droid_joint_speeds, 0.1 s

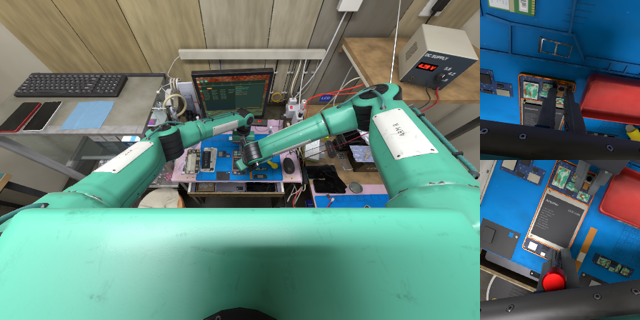R joints 79 18 -125 103 -130 50 -108, 489 -24 55, 22 15 -96, 55 -84 0, 6. L joints 60 1 -88 47 77 -81 -133, 602 -18 22, -26 1 -96, 0 -100 -1, 11. Torso joints 743. Base. Head 0 60. Camera 122 -1 766, 50 0 -87, 0 -100 0

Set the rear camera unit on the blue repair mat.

[-0.03, -0.01, -0.01, -0.04, -0.01, -0.02, 0.00, 1.00, 0.01, 0.01, 0.01, 0.02, 0.00, -0.01, 0.01, 0.93, -0.001, 0.000, 0.000, 0.00, 0.00, 0.00]
